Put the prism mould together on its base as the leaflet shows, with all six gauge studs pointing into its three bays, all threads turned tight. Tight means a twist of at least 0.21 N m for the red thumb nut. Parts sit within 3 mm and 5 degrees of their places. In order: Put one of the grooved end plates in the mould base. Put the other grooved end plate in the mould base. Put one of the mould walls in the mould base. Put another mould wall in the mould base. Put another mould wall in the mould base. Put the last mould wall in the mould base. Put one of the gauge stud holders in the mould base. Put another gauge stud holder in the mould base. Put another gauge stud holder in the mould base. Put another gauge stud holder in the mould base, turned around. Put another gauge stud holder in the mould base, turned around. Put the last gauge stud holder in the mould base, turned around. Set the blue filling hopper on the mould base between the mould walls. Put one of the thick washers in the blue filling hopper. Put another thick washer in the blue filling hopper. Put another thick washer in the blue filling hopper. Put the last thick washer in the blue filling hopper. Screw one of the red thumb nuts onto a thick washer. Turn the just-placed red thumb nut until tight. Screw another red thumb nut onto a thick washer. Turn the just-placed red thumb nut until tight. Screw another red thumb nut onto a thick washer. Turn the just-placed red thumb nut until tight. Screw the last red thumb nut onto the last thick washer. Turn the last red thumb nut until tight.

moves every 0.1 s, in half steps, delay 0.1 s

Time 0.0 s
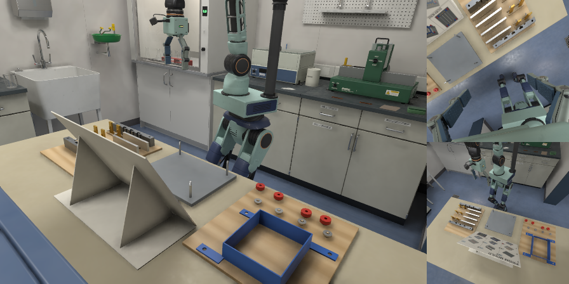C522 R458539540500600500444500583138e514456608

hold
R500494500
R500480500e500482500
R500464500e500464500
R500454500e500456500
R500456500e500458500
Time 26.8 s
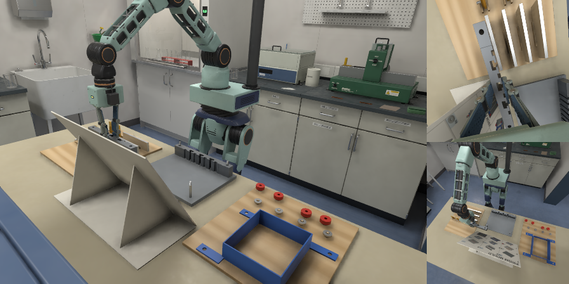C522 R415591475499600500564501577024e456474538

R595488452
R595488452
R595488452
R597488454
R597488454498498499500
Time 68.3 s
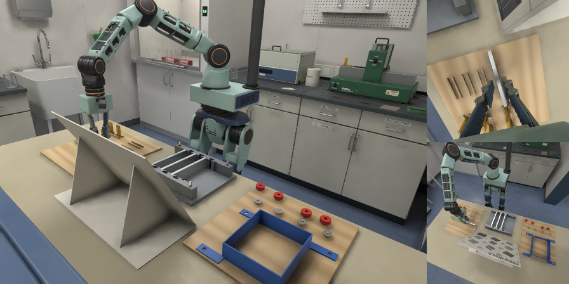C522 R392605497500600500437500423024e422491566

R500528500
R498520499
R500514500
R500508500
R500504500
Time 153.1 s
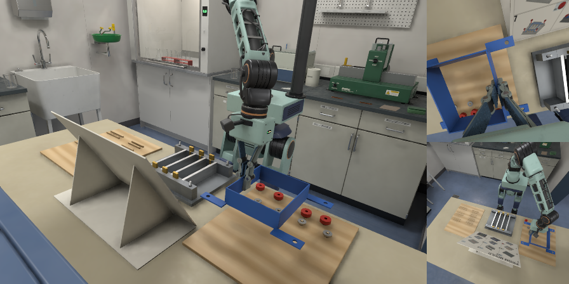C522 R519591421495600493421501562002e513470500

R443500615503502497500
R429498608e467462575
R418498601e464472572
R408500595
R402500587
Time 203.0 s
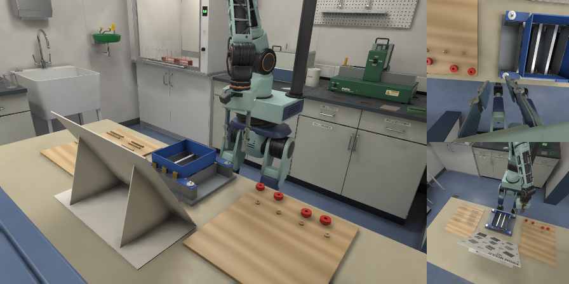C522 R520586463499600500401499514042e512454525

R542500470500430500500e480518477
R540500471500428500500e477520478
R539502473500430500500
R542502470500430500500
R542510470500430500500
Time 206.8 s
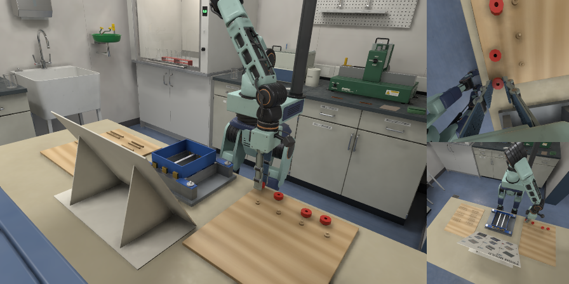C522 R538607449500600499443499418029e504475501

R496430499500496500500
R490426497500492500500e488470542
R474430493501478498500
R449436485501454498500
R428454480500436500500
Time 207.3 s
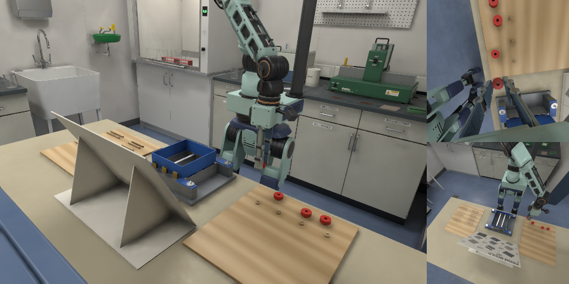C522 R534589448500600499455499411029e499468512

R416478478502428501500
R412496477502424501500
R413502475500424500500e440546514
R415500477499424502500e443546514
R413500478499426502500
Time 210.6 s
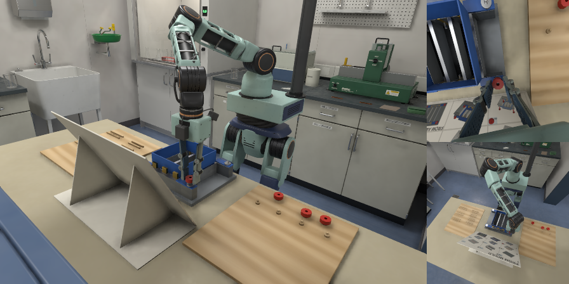C522 R482599434499600499585500447029e471498515

hold
hold
R500500500
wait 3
R500502500498514499500
R498504499500534497500
R498504499500562497500
R500504500498588499500
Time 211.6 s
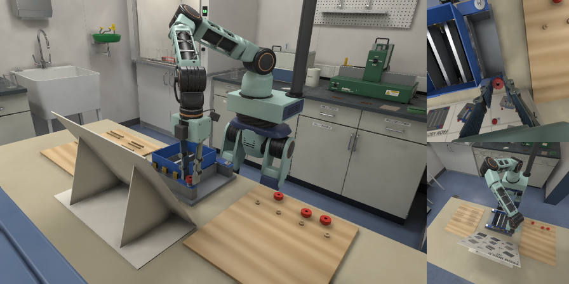C522 R482599434500600499568500427029e472497515

R500504500500602500500e514482493
R500504500500604500500
R500504500498608499500
R499504502498608499500
R499504502498608499500
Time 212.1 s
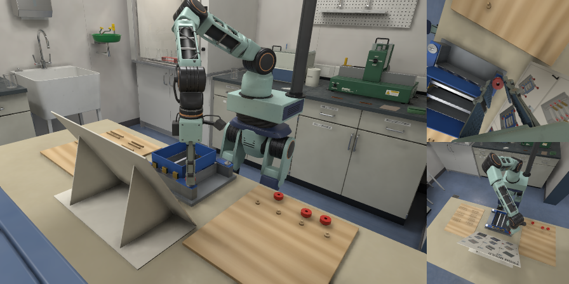C522 R483599434500600499485499401029e478490512

R499504502500606500500e519482490
R499504502500606500500
R499504502500608500500
R499504502501608498500
R499506502501610498500
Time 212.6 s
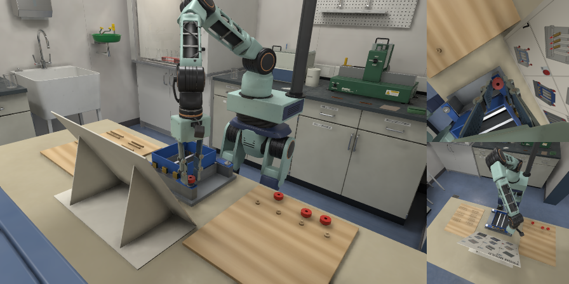C522 R482599434500600499405500470029e484484509

R499506502501608498500
R499506502501608498500e525486487
R500506503501606498500
R500506503501608498500
R500506503501608498500
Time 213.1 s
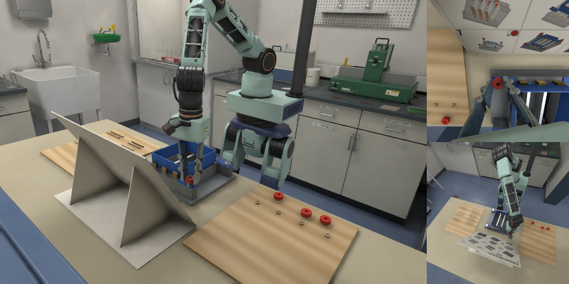C522 R482599434500600499419500558029e493479505

R500504503500606500500e526490488
R500504503500606500500
R500502503500608497500
R500502503498608499500
R500500503500606500500
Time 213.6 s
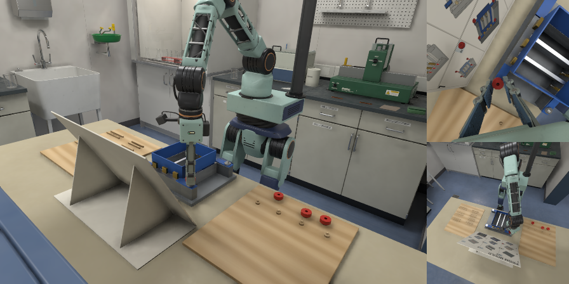C522 R482599434500600499507501600029e501476501

R499498502500608500500
R500496500500604500500
R500496500500596500500e526494488
R500494500500580500500
R499494502500548500500
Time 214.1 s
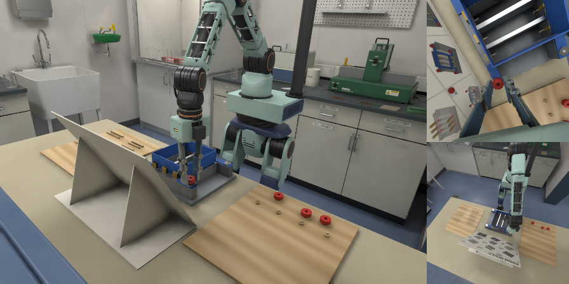C522 R482599434500600499586501552029e509474498

hold
hold
R500498500500500500500
hold
hold
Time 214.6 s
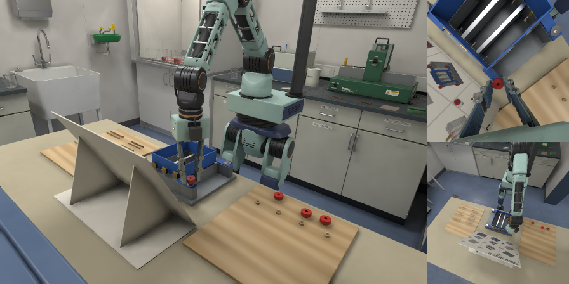C522 R482599434500600499592501539029e510474497

hold
R500500500
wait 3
R500500500500498500510
R500498500500484500509
R500496500500466500500
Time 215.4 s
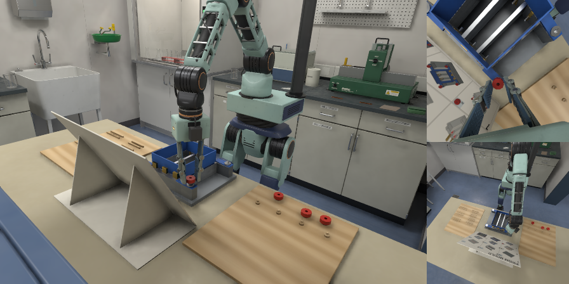C522 R482599434500600499588501547038e509474497

R500496500500438500500
R500500500502414501500
R500502500502400501500
R500502500500394500500
R500500500500392500500e460508519
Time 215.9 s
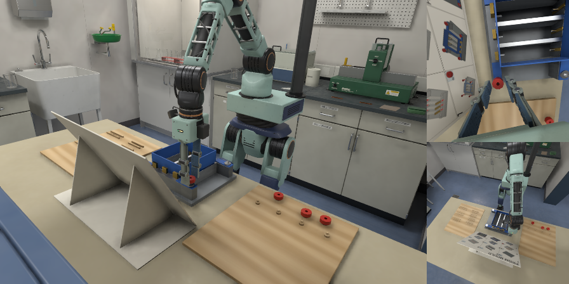C522 R482599434499600499530501595038e503475500

R502500501500394500500
R500502500500394500500
R500502500500394500500
R500500500500394500500
R500500500500396500500
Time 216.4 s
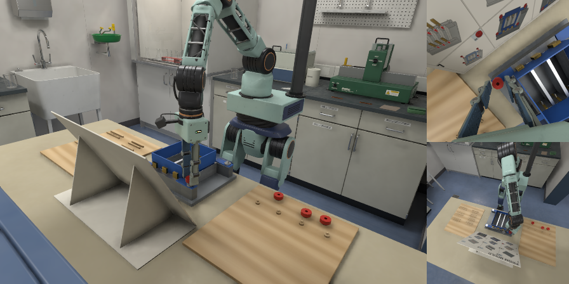C522 R482599434500600499434501575038e494478505

R500500500500396500500e466518515
R500502500500394500500
R499502502502392501500
R500500500500394500500
R501500498500394500500e469524515
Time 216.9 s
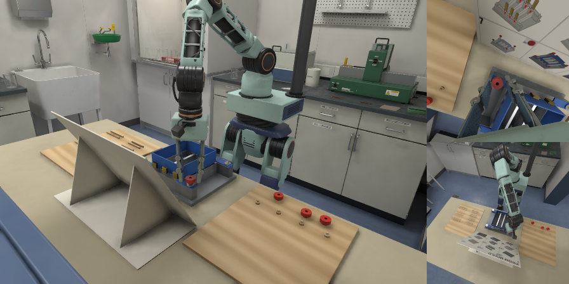C522 R482599434500600499404500473038e486483508

R500500500500394500500
R500502500500392500500
R500502500499394502500
R500500500499394502500e474524512
R502500501502392501500
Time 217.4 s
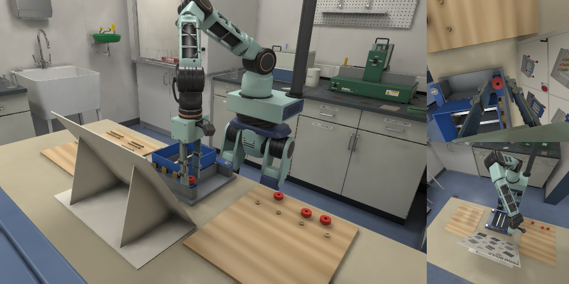C522 R482599434500600499462499407038e478489512

R500502500500392500500
R501502498500392500500e475528510
R500500500500394500500
R498500499499396502500
R500502500499406502500
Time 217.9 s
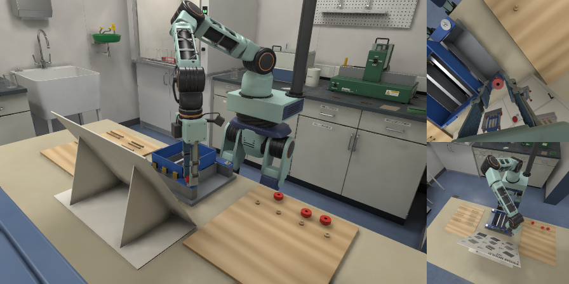C522 R482599434500600499559499419038e472496515

R502502501500420500500e486522507
R500500500500452500500
R498500499500484500500
hold
hold
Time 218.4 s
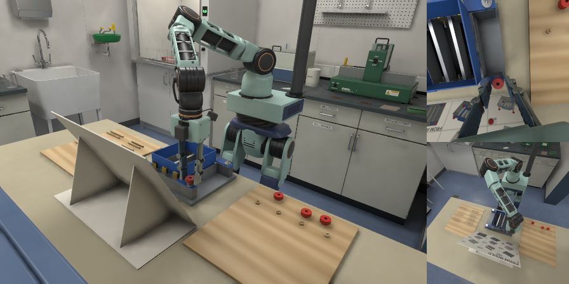C522 R482600434500600499585499448038e471499515

R500500500500518500480
R500500500500536500500
R502500501500562500500
R500500500500586500500e512482495
R500500500500600500500
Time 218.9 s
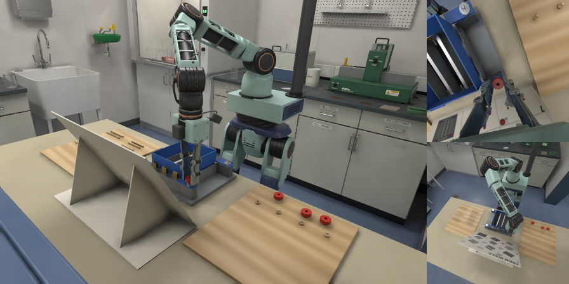C522 R482600434500600499545499411027e473496514

R500500500500604500500
R500500500501606498500e519478490
R500500500501608498500
R500500500500610500500
R500500500500608500500e521478491
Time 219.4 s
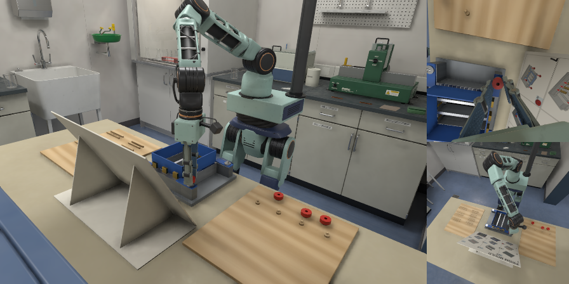C522 R482600434500600499447499415027e479488511

R500500500498604499500
R500500500498606499500
R500500500500608500500
R500500500500606500500
R499500502500606500500e525484490
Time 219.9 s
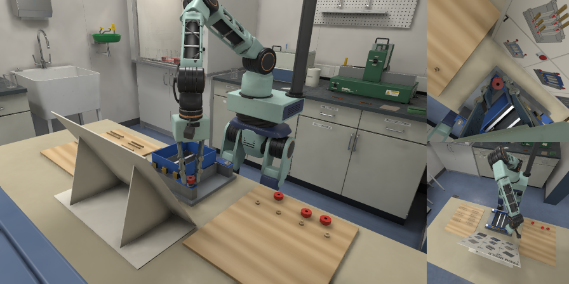C522 R482600434499600499400499501027e486483508

R499500502501608498500
R499500502500606497500
R499500502498608499500
R499500502500608500500
R499500502500606500500
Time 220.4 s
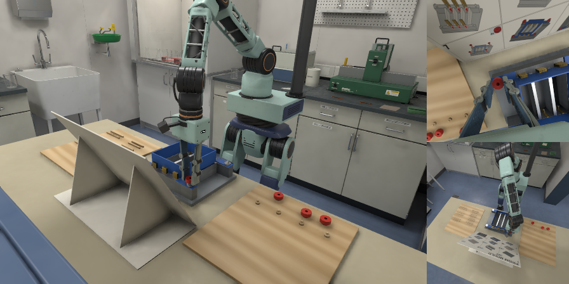C522 R482600434500600499440500580027e495478504

R499500502498608499500e525488490
R499500502498606499500
R499500502498606499500
R499500502500606500500
R499500502500606500500
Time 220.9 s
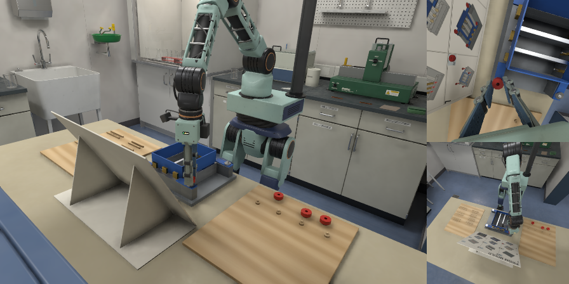C522 R482600434500600499536501593027e503476500

R499500502500606500500e526494488
R499500502500594500500
R499500502500582500500
R499500502500548500500
hold
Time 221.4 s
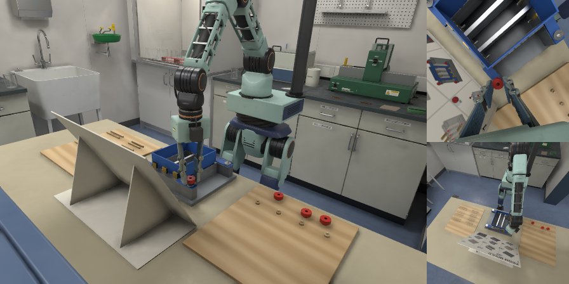C522 R483600434500600499592501540027e509475497

R499500502500502500500
hold
R499500502500496500511
R499500502500484500500
R500500500500466500500
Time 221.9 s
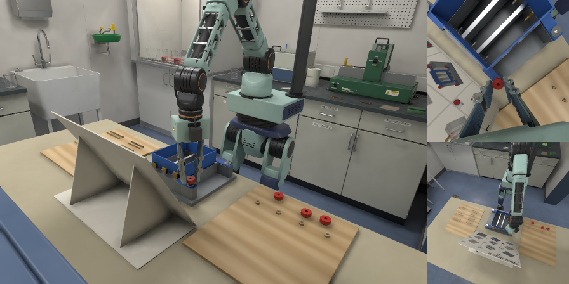C522 R482600434500600499590501543038e509475497

R503500500500438500500
R500500500500412500500
R500500500500398500500
R500500500500394500500e464508517
R500500500500392500500
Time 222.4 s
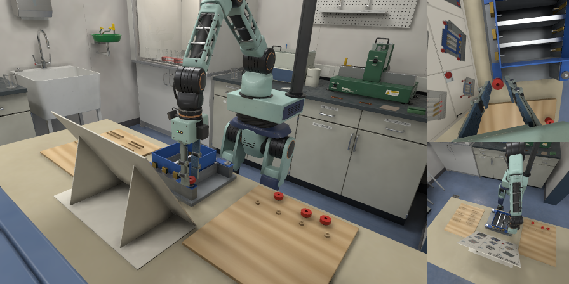C522 R482600434500600499531501595038e502476500

R500500500500392500500
R501500498500394500500
R501500498500396500500e464512517
R500500500500394500500
R499500502500394500500
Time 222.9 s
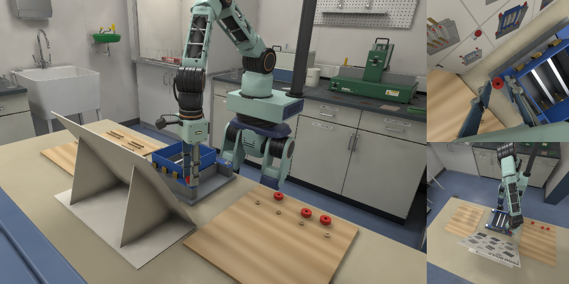C522 R482600434500600499435500576038e493479505

R500502500500394500500
R500502500500392500500
R500500500500392500500e466520518
R500500500500392500500
R500500500500392500500
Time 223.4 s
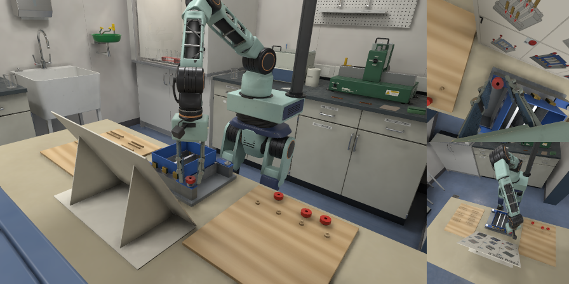C522 R482600434500600499401500484038e485483509

R501500498500394500500
R500500500499394502500e473524513
R500500500499394502500
R500500500500394500500
R500500500500394500500
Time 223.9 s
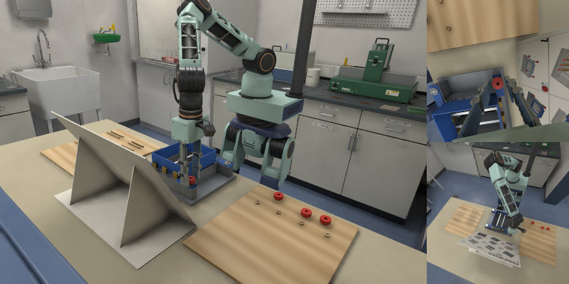C522 R482600434500600499463499407038e478489512

R500502500500394500500e475528510
R500500500502392501500
R500500500500394500500
R501500498500394500500e479528509
R500502500499404502500
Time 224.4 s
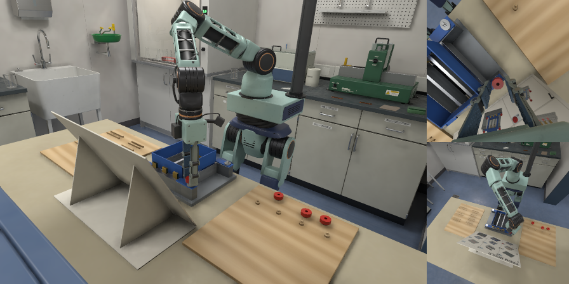C522 R482600434500600499559500419038e472497514

R500502500499420502500
R500500500500454500500
R500500500500484500500
hold
hold
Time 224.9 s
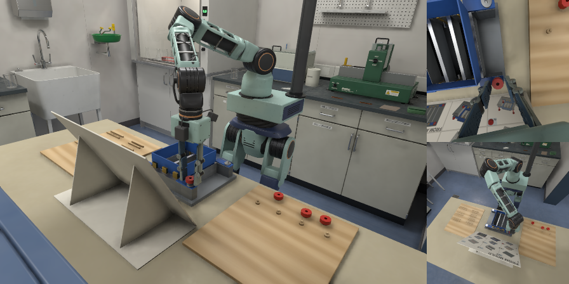C522 R482600434500600499585500448038e471499515

R500500500500516500480
R500500500500536500500
R500500500500562500500e508490494
R502500501501586498500
R500500500501602498500
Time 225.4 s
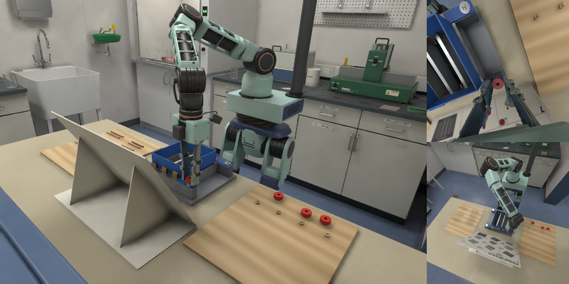C522 R482600434500600499554499416029e472496514

R502500501500606500500e518476492
R502500501500606500500
R500500500500608500500
R500500500500608500500
R500500500498608499500e521478491
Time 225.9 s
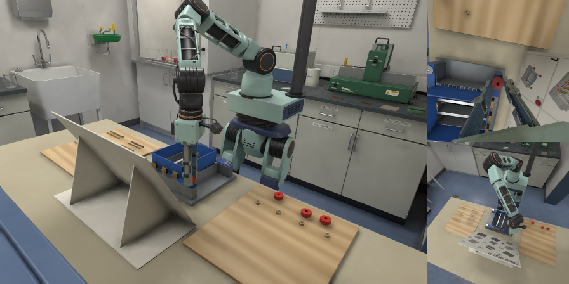C522 R482600434500600499456499410029e479489511

R500500500498606499500
R500500500500602500500
R500500500500576500500
R500500500500548500500
R500500500500538500500e505498497
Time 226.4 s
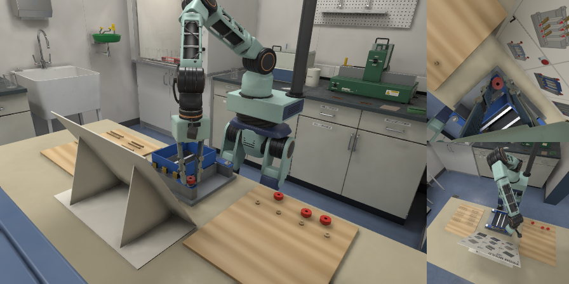C522 R482600434500600499405499468029e484484509

R500500500500534500500
R500500500501536498500
R500500500501540498500
R500500500500566500500
R500500500498592499500
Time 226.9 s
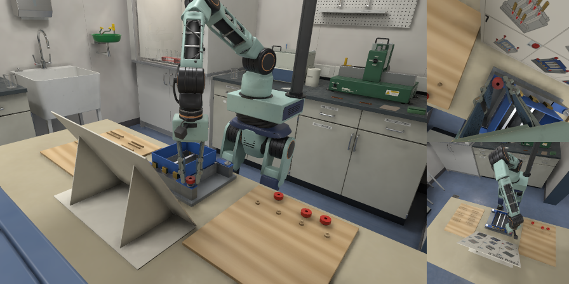C522 R482600434499600499402500521029e487482507

R500500500498604499500
R500500500498606499500e525486487
R499500502500606497500
R499500502500602497500
R499500502500576500500
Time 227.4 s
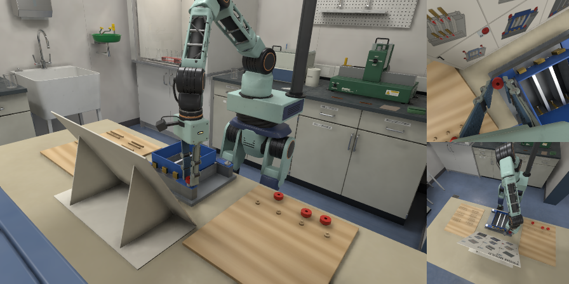C522 R483600434500600499456501590029e495478504

R499500502499550502500
R499500502500538500500
R499500502500536500500
R499500502500534500500
R499500502500540500500
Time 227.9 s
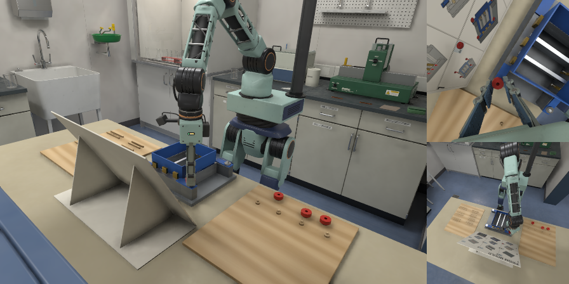C522 R483600434500600499495501600029e499477502

R499500502500566500500e515494495
R499500502500592500500
R499500502500604500500
R499500502500600500500
R499500502502574501500
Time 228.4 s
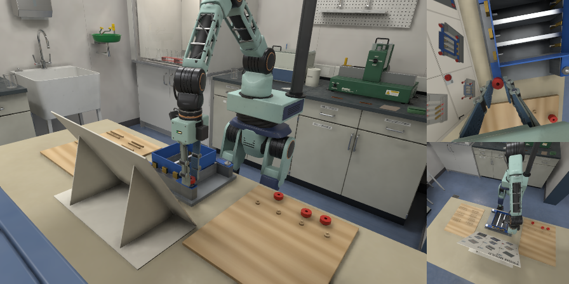C522 R483600434500600499574501567029e506475499

R499500502502544501500
R499500502500528500500
R499500502500526500500
R499500502500526500500e503500500
R499500502500524500500
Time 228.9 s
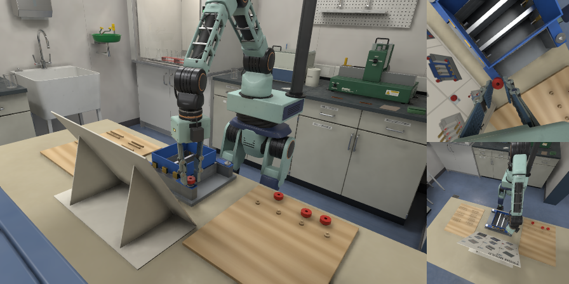C522 R483600433500600499589501545029e509475497

R499500502500514500500
hold
hold
R499500502502484501510
R499500502502466501509
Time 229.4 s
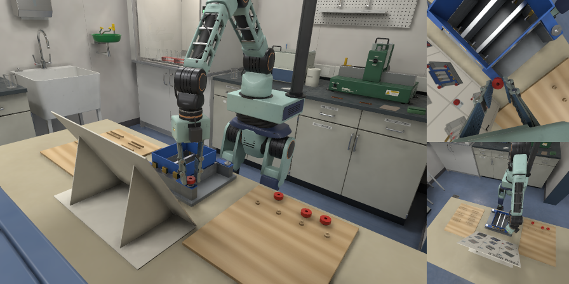C522 R483600433500600499590501544029e509475497

R499500502500438500500
R500500500500412500500
R500500500500400500500
R503500500500394500500e462508517
R500500500500392500500
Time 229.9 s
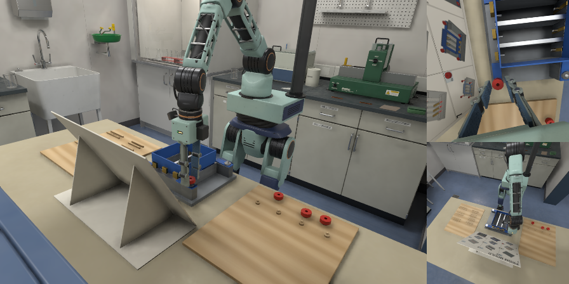C522 R482600434500600499521501598038e502476501

R500500500500394500500
R501500498500392500500
R501500498500392500500
R500500500500394500500e464514517
R500500500500394500500
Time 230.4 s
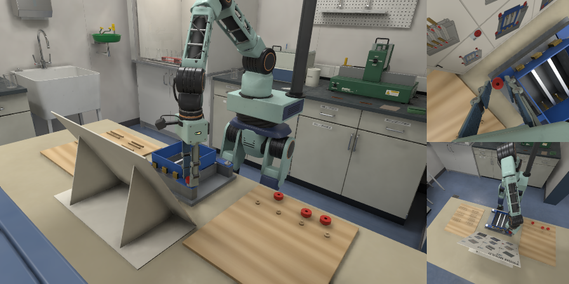C522 R482600434500600499435500576038e493479505

R500500500500394500500
R500500500500392500500
R500500500500394500500e469520515
R500502500500394500500
R500502500500392500500
